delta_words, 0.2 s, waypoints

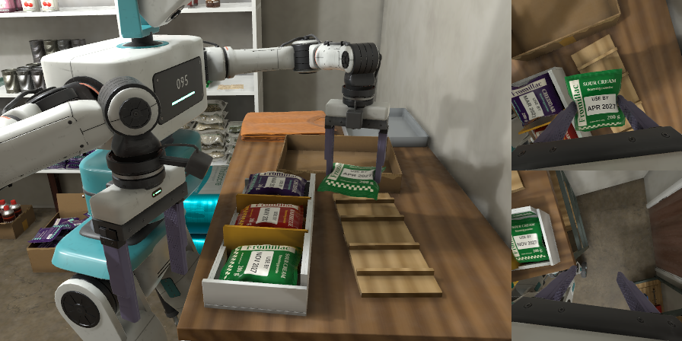R -150 393 497, 0 100 0, -44 0 -90, 97. L 211 420 916, 0 100 0, 93 0 -36, 98. Base. Camera 560, -1 40 91, 100 3 0

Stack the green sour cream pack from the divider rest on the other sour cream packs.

R right 0 tipaway 0 L left 45 up 1 near 44 cw 16 close 2 B500500500
